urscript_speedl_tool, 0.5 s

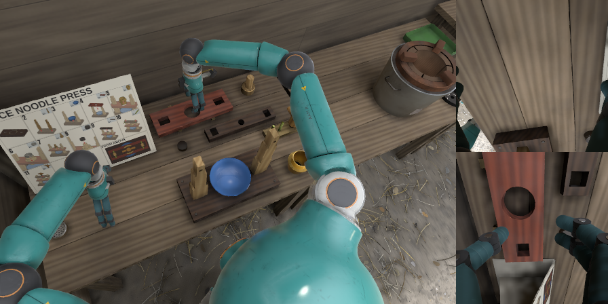R -49 881 636, -2 100 -1, 47 0 -88, 56, tips 0 -37 145, 12 36 147, -12 36 146. L -287 914 291, 0 100 0, -17 0 99, 126, tips 0 89 137, 12 -88 138, -12 -88 138. Base. Camera 1020, 8 89 45, 100 -9 0

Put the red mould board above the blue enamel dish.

speedl(in_tool([0.019, -0.047, 0.088, 0.01, 0.03, 0.02]), a=5) # right
rq_move(42) # right
set_thumb([0.000, -0.055, 0.000]) # right
set_index([0.000, 0.057, 0.000]) # right
set_middle([0.000, 0.057, 0.000]) # right
speedl(in_tool([0.000, 0.000, 0.000, 0.00, 0.00, 0.00]), a=5) # left
rq_move(0) # left
set_thumb([0.000, 0.000, 0.000]) # left
set_index([0.000, 0.000, 0.000]) # left
set_middle([0.000, 0.000, 0.000]) # left
set_base([0.001, 0.000, 0.000])
